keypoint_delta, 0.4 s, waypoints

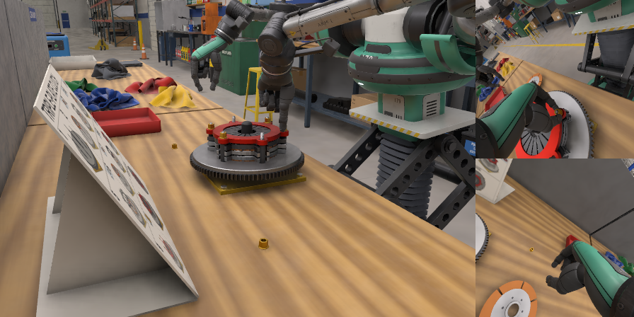R -91 181 1161, 1 100 0, -98 1 -21, 9, tips 15 29 125, 15 64 126, 6 43 74, -10 40 66, -22 39 60. L 98 223 879, 1 100 0, -10 0 -99, 0, tips 15 -37 124, 16 -59 126, 7 -44 66, -10 -41 58, -22 -40 53. Base. Camera 342, 0 32 95, 100 1 0

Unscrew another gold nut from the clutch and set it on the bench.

R500500500504499501495500499t500500500i500500500m500500499r500500500l500500500 L502498496515500502483499503t502487496i502515495m500500497r500499498l500499498 B500500500
